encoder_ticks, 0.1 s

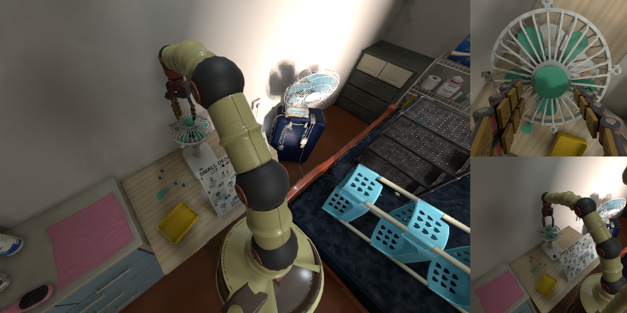R joints 9 27 18 66 1 69 44, 715 -109 354, 0 1 -100, -80 -59 0, 66. Torso joints 244. Base. Camera 36 142 966, 44 -37 -82, -64 -77 0
2153,2350,2253,2804,2055,2832,2550,66,244,0,0,2048

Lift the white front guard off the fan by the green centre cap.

2158,2350,2260,2810,2048,2815,2546,66,244,0,0,2048
